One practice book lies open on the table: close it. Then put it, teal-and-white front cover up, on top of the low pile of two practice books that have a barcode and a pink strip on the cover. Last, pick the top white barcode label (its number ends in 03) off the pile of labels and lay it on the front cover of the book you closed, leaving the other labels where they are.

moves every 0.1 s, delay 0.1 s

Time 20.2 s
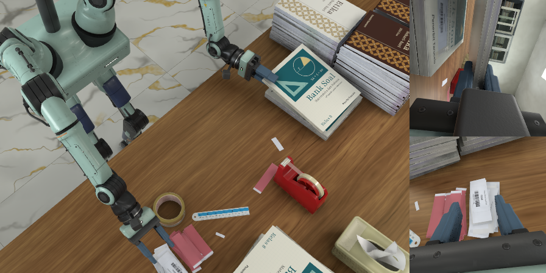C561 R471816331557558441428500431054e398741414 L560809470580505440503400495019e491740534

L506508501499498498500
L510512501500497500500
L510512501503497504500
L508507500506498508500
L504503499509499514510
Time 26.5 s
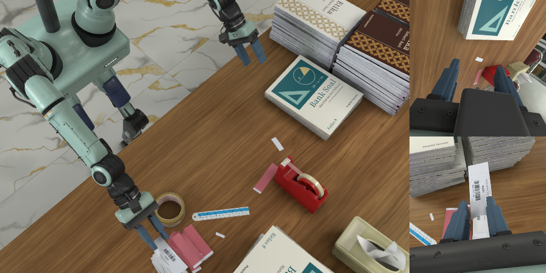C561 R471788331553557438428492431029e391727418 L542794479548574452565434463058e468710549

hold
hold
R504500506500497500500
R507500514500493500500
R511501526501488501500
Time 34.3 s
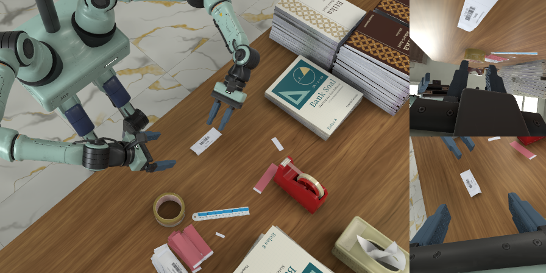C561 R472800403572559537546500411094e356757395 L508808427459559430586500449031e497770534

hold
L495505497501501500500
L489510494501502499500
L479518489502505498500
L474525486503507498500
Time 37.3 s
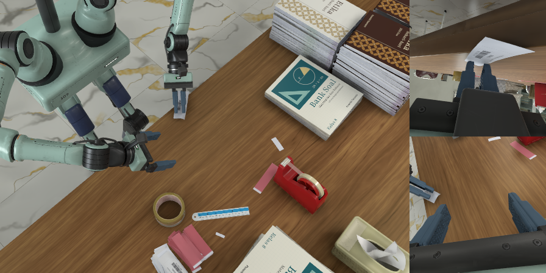C561 R472800403571559538547500412094e357757395 L480827453504564423600500505014e484727539

L500473504499502496500
L501480508497504491500
L502488511495506487504
L503494514493507483500
L503496515493508482503e501503512
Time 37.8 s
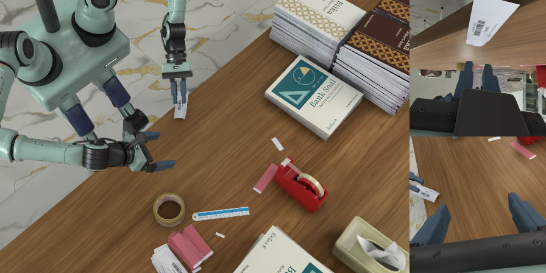C561 R472800403571559538547500412094e357757395 L481819457508559419599484499018e478720543

L502496516493508482500
L502497516493508482504
L502497516493508482500
L502497515493508481503
L502497516493508481500
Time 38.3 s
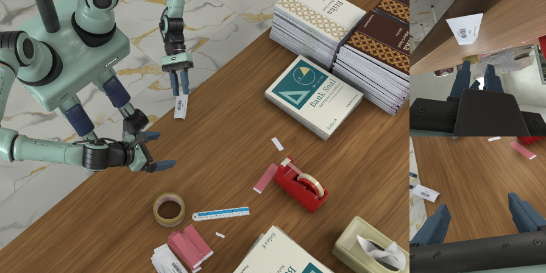C561 R472800403571559538547500412094e357757395 L482817465513546412589455490028e479723549

L502496516492508482503
L502496516493508482500
L502497516493508482504
L501497515493508482500
L501497516493508482503
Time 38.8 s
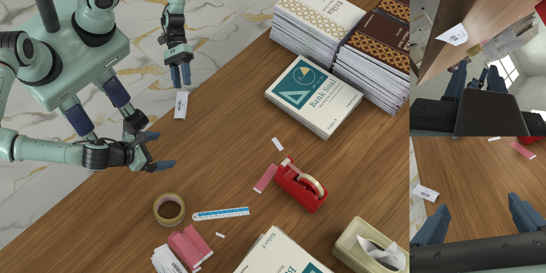C561 R472800403571559538547500411094e357757395 L483815472513531406570430486035e481727555

L501496516493508481500
L501497516493508481503e502513517
L501497516493508482500
L501497517493508482504
L501496517493509482500
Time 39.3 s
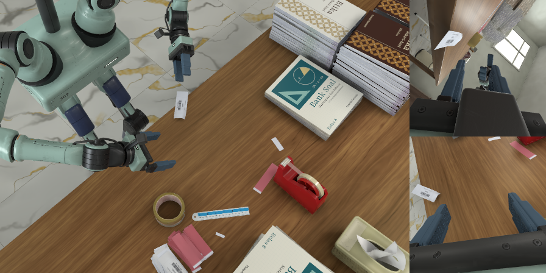C561 R472800403571559538547500411094e357758395 L483814480507517402545411488045e482732561

L500499516493509482503
L500508513492508482500
L500520510492508482500
L499536506493508482500
L498546502494508482500
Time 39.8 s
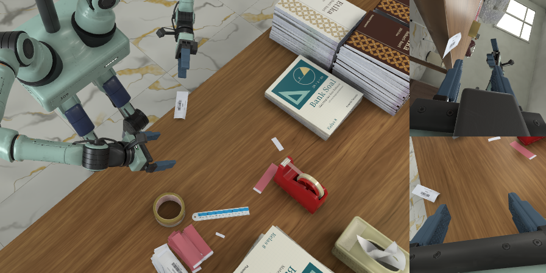C561 R472800403571559538547500411094e357758395 L483819485497505400515401495048e486745567

L498544500495506486500
L499533500496504490503
L499518500498502494500
hold
hold
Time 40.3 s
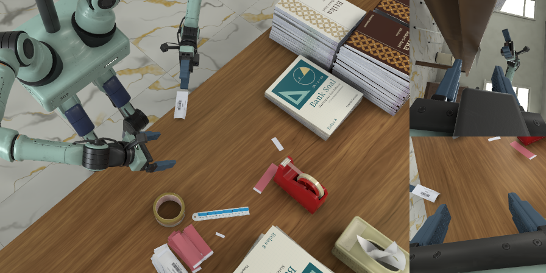C561 R472800403571559538547500411094e357758395 L482833485491500400500400501051e490762568

hold
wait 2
L500500496
L499500491500500500497
L497499483
L496499478
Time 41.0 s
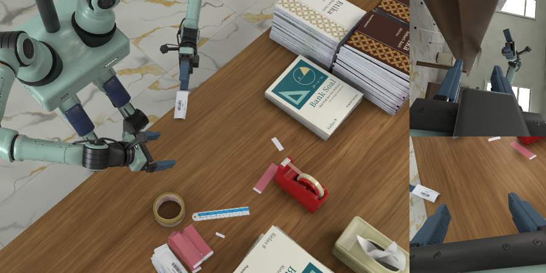C561 R472800403571559538547500411094e357758395 L482833483491500400500400500048e491763566

L495499475
L495499476500500500496
L496499480
L497499486
L498500492
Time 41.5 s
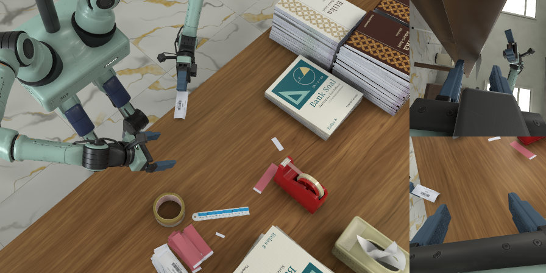C561 R472800403571559538547500411094e357758395 L480833473491500400500400500044e493765562

hold
L500500499500499500500
L500500500500499500496
hold
hold
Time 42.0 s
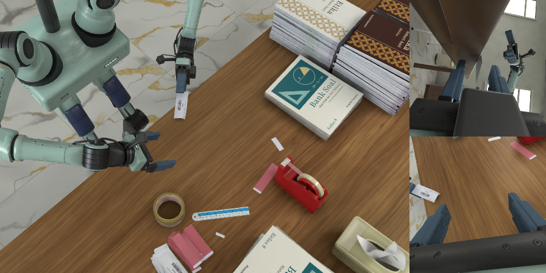C561 R472800403571559538547500411094e357758395 L480833472492500400500400500040e493765562

L500500500500500500460
hold
hold
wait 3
L501499500
L501495500
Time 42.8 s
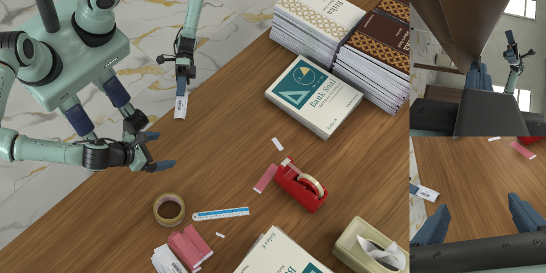C561 R472800403571559538547500411094e357758395 L480833472492500400500400500001e493765562

L501489500
L502480499502499500500
L506473498504498500500
L513467496508496501500
L521465493511494501500
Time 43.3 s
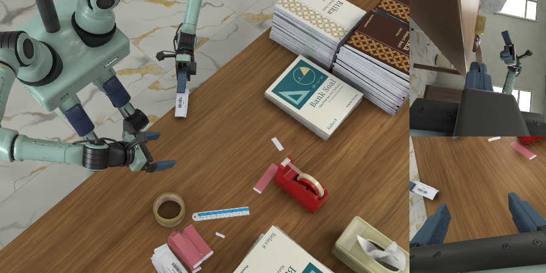C561 R472800403571559538547500411094e357758395 L481825471494503400500400497001e491753562

L526464491514493501500
L528463490516492501500
L529463491517491501500
L529462491517491501500
L529463491516491500500
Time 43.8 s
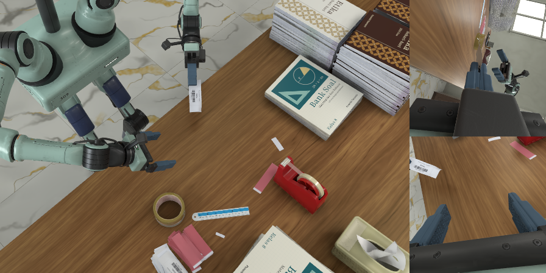C561 R472800403571559538547500412094e357758395 L494808467505527404503404473001e477721553

L528464491515491500500
L523470493513493500500
L517478496509495501500
L509488498505497500500
hold
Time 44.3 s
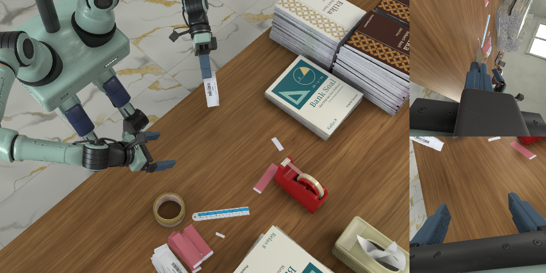C561 R472800403571559538547500411094e357758395 L504794464515546412508411455001e463707547

hold
hold
L510500500501497501500
L523500501502494502500
L541499502504490502500
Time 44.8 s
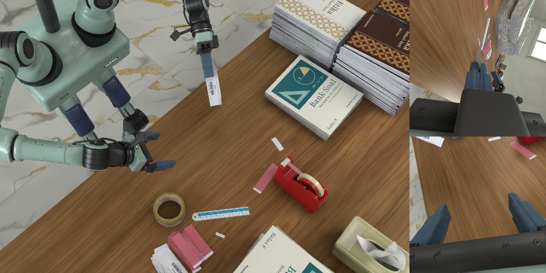C561 R472800403571559538547500411094e357758395 L506793464518547414510412454001e463707547

L555498503505486503500
L563497503505483503500
L566497504505482503500
L567497504506482503500
L568497505506482503500
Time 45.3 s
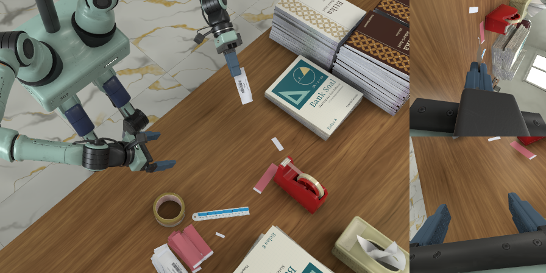C561 R472800403571559538547500411094e357758395 L532793465534555423525416451001e470712545

L568496504506482503500
L567497505505482503500
L567497504505483502500
L566499505505484502500
L565501504504487502500
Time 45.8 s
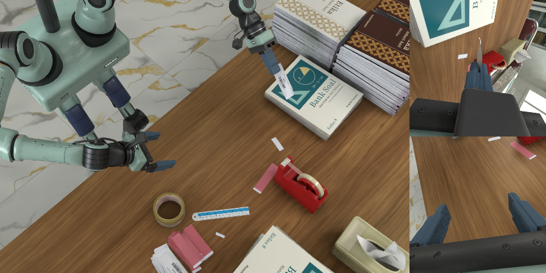C561 R472800403571559538546500411094e357757395 L563792467549563440542422453001e478719531

L564504503503490501500
L559509503503492501500
L549514503502494501500
L529522505502496500500
L510530508501498500500
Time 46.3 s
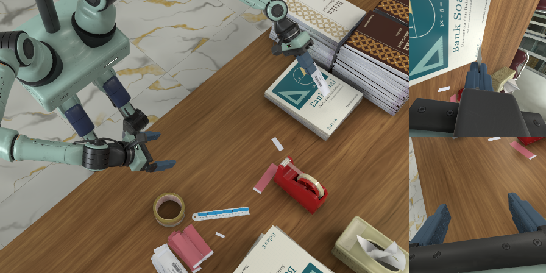C561 R472800403571559538546500411094e357757395 L590795468556567450550425456001e488739517

L494536513
L486539515
L485537513
L488534510
L493527505
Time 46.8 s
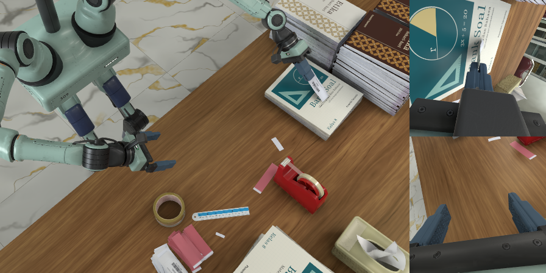C561 R472800403571559538547500411094e357758395 L587811474557567451550425456001e490740524

L497520502500500500510
L501509499500500500504
L502502498
L501497498500500500507
L498497501500500500522
